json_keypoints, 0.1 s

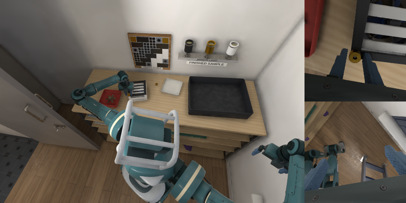R 362 -441 283, 0 0 -100, 0 -100 0, 110. L 287 484 102, 0 1 -100, 65 -76 -1, 30. Base. Camera -67 -175 1055, 37 41 -84, 66 -75 -7
{"right": {"points": [361.7, -441.2, 403.0, 361.7, -376.3, 283.0, 361.6, -506.3, 283.0]}, "left": {"points": [287.3, 483.1, 222.4, 303.3, 464.7, 102.3, 270.7, 503.2, 102.6]}, "base": [0.0, 0.0, 0.000]}

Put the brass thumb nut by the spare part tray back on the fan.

{"right": {"points": [361.4, -441.2, 403.1, 361.5, -376.2, 283.1, 361.4, -506.2, 283.2]}, "left": {"points": [288.7, 483.2, 242.4, 306.5, 463.1, 122.2, 270.3, 505.1, 122.6]}, "base": [-0.1, 0.2, 0.000]}
